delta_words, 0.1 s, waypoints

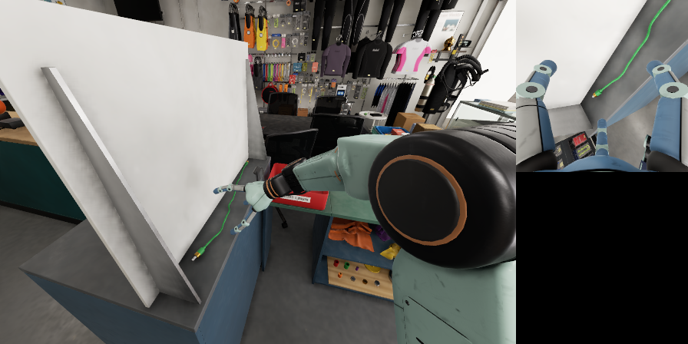R -81 425 465, -76 62 19, 61 78 -14, 139, tips 0 -78 147, 67 39 147, -67 39 147. Base. Head -17 32. Camera 562, 0 53 85, 100 0 0

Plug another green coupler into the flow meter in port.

R left 4 down 5 near 3 tipaway 4 ccw 6 tipright 1 close 26t500513499i487493499m512493499 B500500500 E504501
